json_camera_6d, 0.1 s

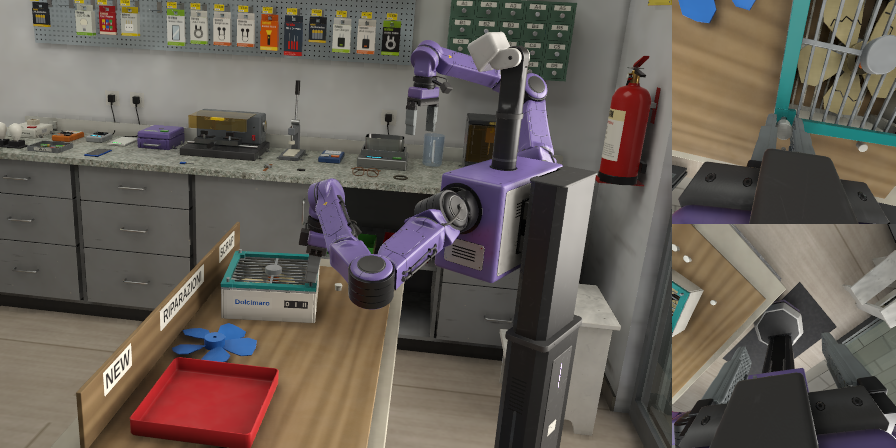R 251 -282 2012, -5 95 31, 66 -20 73, 94. L -62 128 1706, -19 93 31, 2 -31 95, 20. Base. Camera 787, 5 -95 -31
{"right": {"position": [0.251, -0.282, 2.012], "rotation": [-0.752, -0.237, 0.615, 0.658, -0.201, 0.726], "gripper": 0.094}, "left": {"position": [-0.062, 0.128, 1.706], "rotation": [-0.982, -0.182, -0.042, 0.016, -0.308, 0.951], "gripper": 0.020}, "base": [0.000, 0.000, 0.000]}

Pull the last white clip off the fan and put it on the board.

{"right": {"position": [0.251, -0.282, 2.012], "rotation": [-0.752, -0.237, 0.615, 0.658, -0.200, 0.726], "gripper": 0.094}, "left": {"position": [-0.055, 0.113, 1.713], "rotation": [-0.985, -0.170, -0.037, 0.017, -0.304, 0.952], "gripper": 0.000}, "base": [0.000, 0.000, 0.000]}
